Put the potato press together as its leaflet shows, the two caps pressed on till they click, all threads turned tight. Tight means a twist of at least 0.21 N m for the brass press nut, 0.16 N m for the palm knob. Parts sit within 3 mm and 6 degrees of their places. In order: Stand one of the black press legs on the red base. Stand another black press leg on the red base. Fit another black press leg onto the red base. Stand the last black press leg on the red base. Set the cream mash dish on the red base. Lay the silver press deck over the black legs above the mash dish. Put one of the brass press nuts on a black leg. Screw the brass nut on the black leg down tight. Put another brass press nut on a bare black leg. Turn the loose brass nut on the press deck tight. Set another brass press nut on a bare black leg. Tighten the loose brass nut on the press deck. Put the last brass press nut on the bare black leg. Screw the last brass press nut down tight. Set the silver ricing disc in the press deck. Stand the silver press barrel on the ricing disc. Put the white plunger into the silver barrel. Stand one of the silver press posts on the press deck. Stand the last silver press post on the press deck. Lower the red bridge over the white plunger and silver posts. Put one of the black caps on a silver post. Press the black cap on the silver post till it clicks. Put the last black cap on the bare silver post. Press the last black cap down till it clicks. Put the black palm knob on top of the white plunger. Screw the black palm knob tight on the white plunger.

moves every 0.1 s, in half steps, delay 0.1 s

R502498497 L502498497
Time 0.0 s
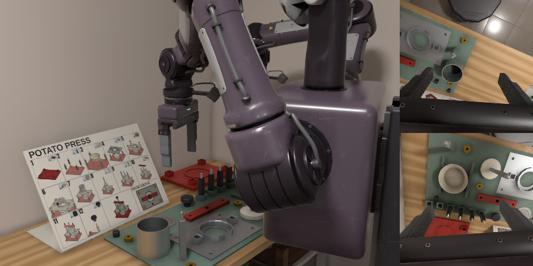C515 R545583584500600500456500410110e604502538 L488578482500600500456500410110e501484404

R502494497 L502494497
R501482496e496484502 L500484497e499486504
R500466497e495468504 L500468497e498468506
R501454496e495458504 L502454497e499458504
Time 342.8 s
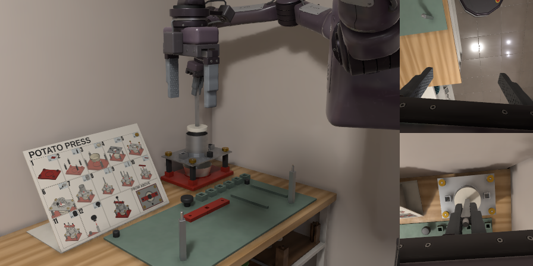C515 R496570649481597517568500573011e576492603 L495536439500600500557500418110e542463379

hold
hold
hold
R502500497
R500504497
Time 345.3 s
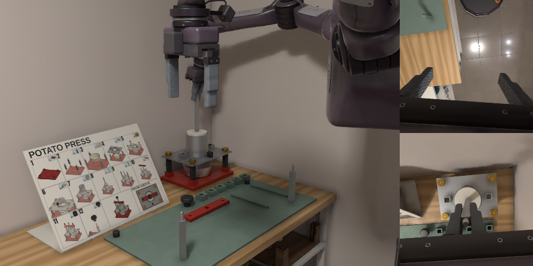C515 R495576649481597517568500573011e575495604 L496536439500600500557500418110e542463379

R502540497
R502540497
R502536497
R504532495501500498500
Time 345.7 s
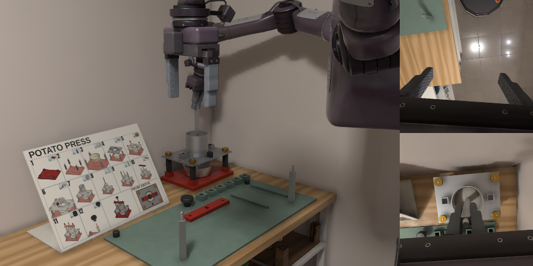C515 R495585649481597517568500573011e574500604 L495536439500600500557500418110e542463379

R502528497
R504522495
R504516495
R502508497
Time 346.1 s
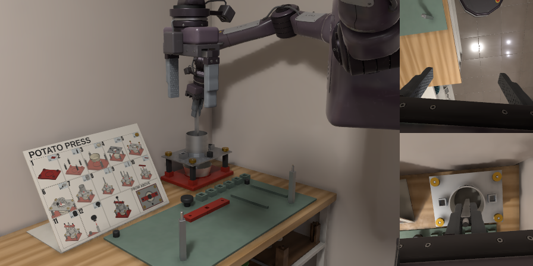C515 R495592648482597517568500573011e573502604 L495536439500600500557500418110e542463379

hold
hold
R504498498500500500522
hold
hold
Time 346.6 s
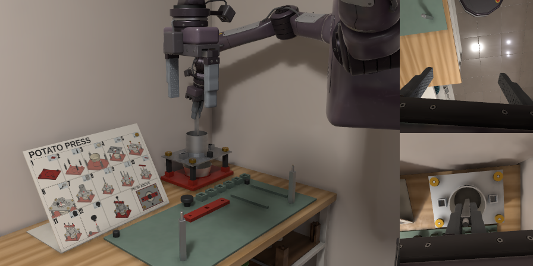C515 R495593648482597517568500573012e573503604 L496536439500600500557500418110e542463379

hold
R502498497
hold
hold
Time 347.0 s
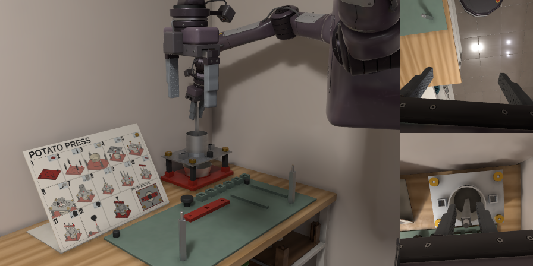C515 R495593648482597517568500573033e572503604 L496536439500600500557500418110e542463379

hold
R506484495
R509466491
R511450488
R516440485
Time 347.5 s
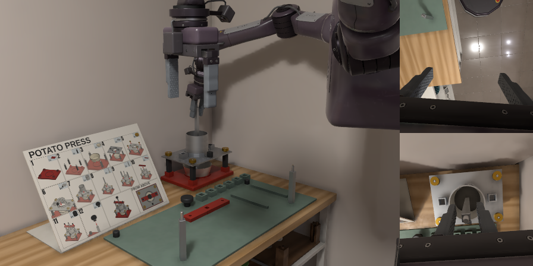C515 R496588648482597517568500573033e575500605 L495536439500600500557500418110e542463379

R521434471500502500500
R527438456500508500500
R536468433500524497500
R543500413497540493500
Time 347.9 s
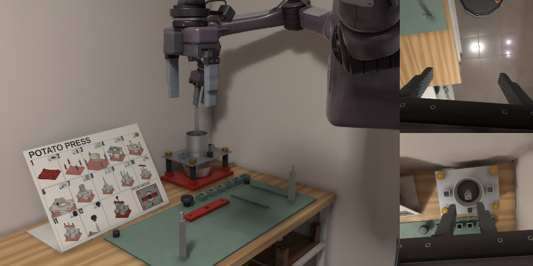C515 R501575640482597519572500570033e585495607 L496536439500600500557500418110e542463379

R545522404497546493500
R546532405499546494500
R550534408502546494500
R554534411502548494500
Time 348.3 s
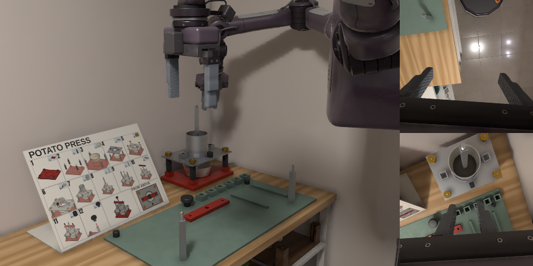C515 R512581618495597523592496538033e587497608 L495536439500600500557500418110e542462379

R559536415504548495500e482496494
R563536420505548496500e480490493
R571536426505546496500e479492492
R578538430505546496500e483490493
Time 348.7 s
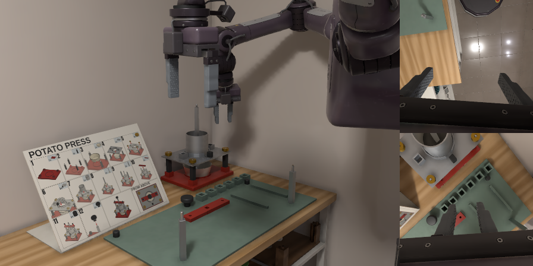C515 R523588602505596526599493508033e584496608 L496536439500600500557500418110e542462379

R583538439507548497500
R588538447510548497500e484504495
R592540455511546498500e482502494
R594540459511546498500e484510495
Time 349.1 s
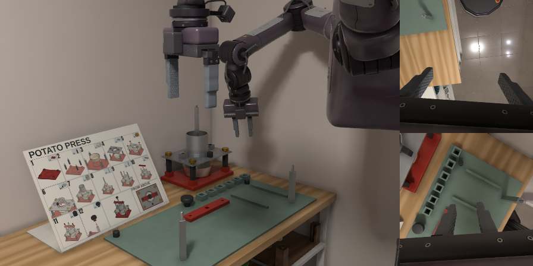C515 R542597590516594529596492472033e582496607 L496536438500600500557500418110e542462379

R595542460514546498500
R591542462516544499500
R583542464516540499500
R571540467513536499500
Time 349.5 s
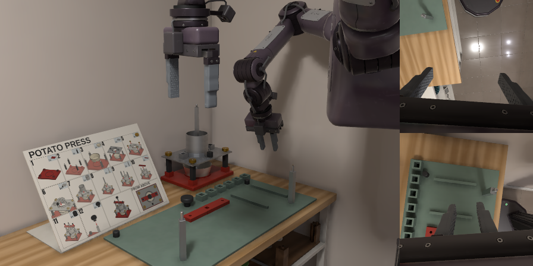C515 R562607582527591532581496442033e578502606 L496536438500600500557500418110e542462379

R553532471510528500500
R535524476507520500500
R518512486504512501500e480508490
R508504496
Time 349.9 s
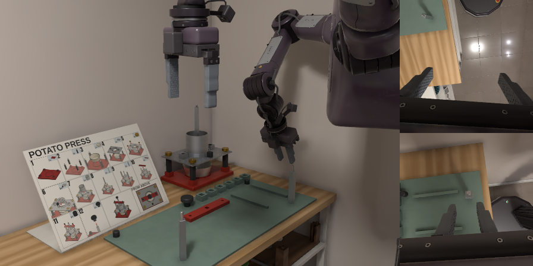C515 R572613576533589532569500427033e573507604 L495536438500600500557500418110e542462379

hold
hold
hold
hold
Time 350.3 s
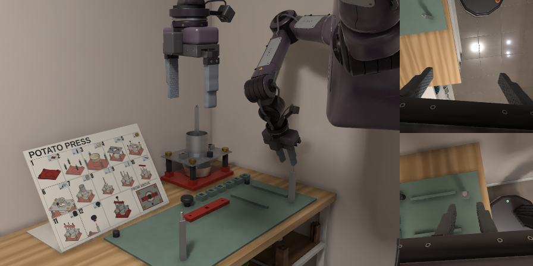C515 R572614576534588532568501427033e573507604 L496536438500600500557500418110e542463379

R500500500
R499500502
hold
hold
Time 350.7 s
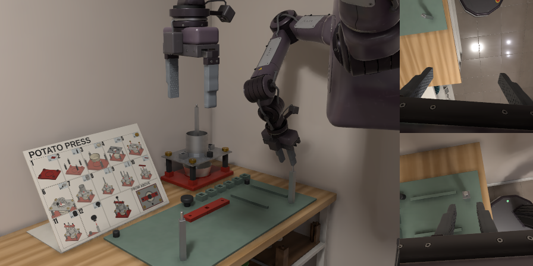C515 R572614576534588532568501427033e573507604 L495536438500600500557500418110e542463379

hold
R508512503500498497500
R513526509
R519540514
R522548518
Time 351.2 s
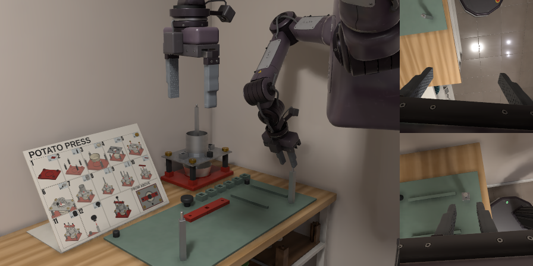C515 R574619578535588532569499427033e573510605 L495536438500600500557500418110e542463379

R523552519
R522548518
R517538515
R513528509e517522507
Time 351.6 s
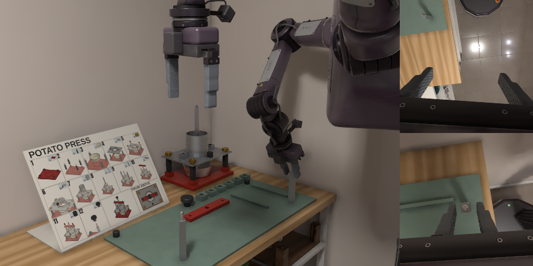C515 R578629581535588532569499427033e575515605 L496536439500600500557500418110e542463379

R509516504
R504504501
hold
R500498500500500500466
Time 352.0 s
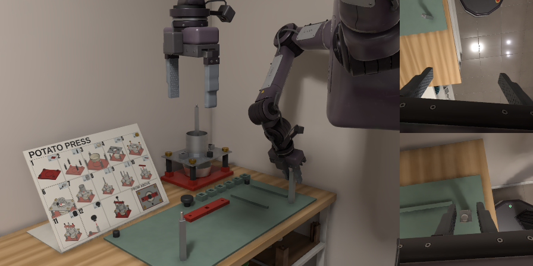C515 R579632583535588532569499427033e577517606 L495536438500600500557500418110e542463379

R501498498
hold
hold
hold
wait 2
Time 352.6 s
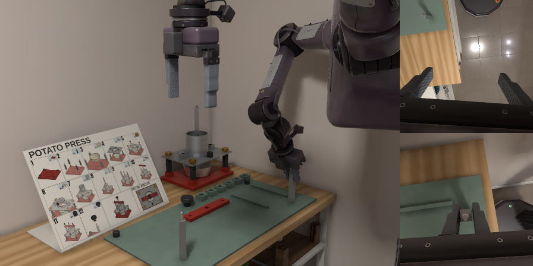C515 R579631582535588532569499427015e577517606 L496536438500600500557500418110e542463379

hold
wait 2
R501486498
R500470500
R496456499499494502500
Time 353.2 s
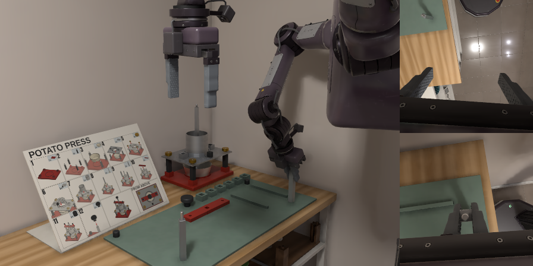C515 R578628583535588532569499428015e578516606 L495536439500600500557500418110e542463379

R487448501496486502500
R472440502493478503500
R452436505492470504500
R433438508492464504500
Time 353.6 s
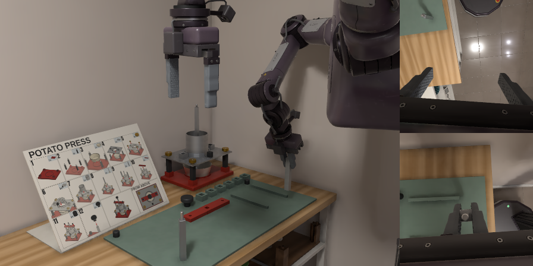C515 R572616583527591533580498440015e584509609 L496536439500600500557500418110e542463379

R419444510492460504500e495462496
R410454512493458503500
R405460515495458504500
R406468521495458504500
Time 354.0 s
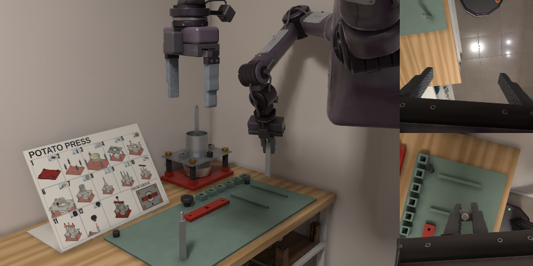C515 R552606586515593534594497467015e583502608 L495536438500600500557500418110e542462379

R402472526496458505500
R403478531496458505500
R406484538498458506500e486488492
R410488543499458504500e486488492
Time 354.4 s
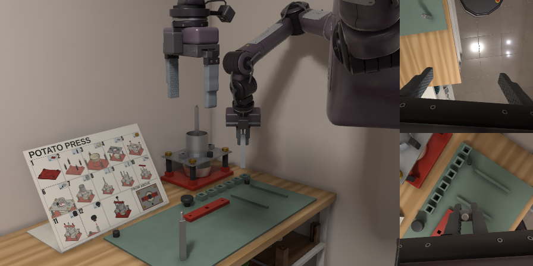C515 R531601593501594534600500498015e581499607 L496536438500600500557500418110e542462379

R410490549502458504500
R416492555504458505500e499514502
R419494560504458505500e504526505
R426498568505458506500e508524506
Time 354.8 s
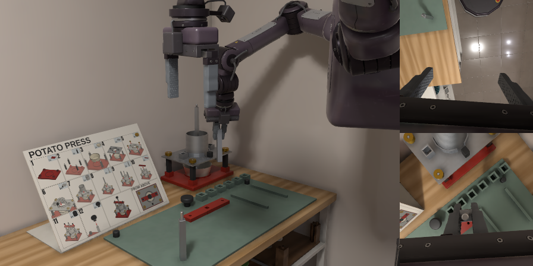C515 R511600605488593534596502530015e580501607 L495536438500600500557500418110e542463379

R428498572506458505500
R432496574508458506500
R434496574508458506500e497518500
R444498571509462504500
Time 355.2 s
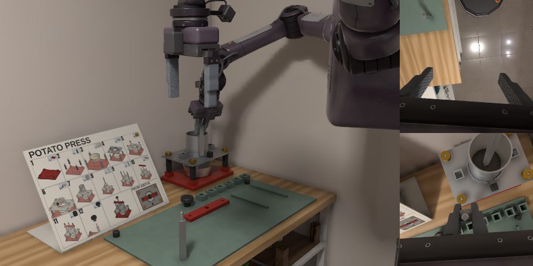C515 R495599621474591532581503558015e580504607 L496536439500600500557500418110e542463379

R454498560509468504500
R464496546509476504500
R478496531508484503500
R491498513503492502500
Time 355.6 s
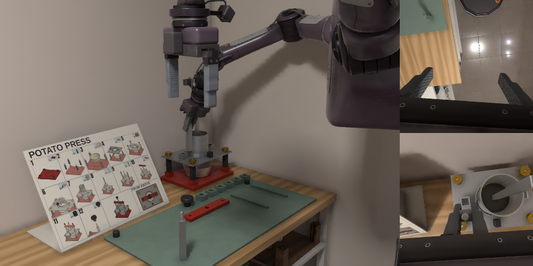C515 R486599632466588532569500572015e578505607 L495536439500600500557500418110e542463379

R500498503
hold
R504498498500500500500
R501498498
R492500501
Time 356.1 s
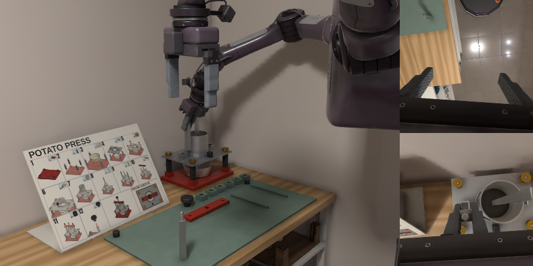C515 R486599633465588532568500573015e578505607 L496536439500600500557500418110e542463379

R483502503
R482504504501500498500
R485502504
R492500501
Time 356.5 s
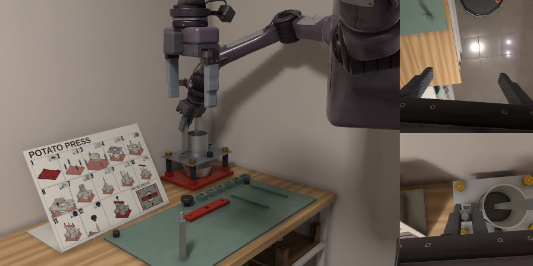C515 R482601634466588532568500573015e574506605 L495536439500600500557500418110e542463379

hold
hold
hold
hold
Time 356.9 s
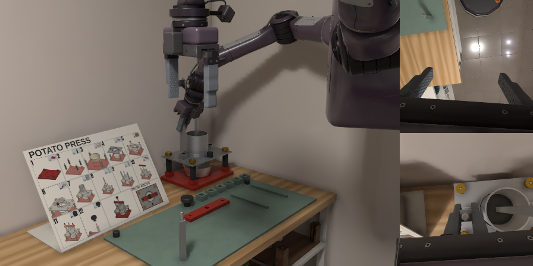C515 R481601634466588532568500573015e573506604 L496536439500600500557500418110e542463379

hold
hold
R504496498
R504496498
hold
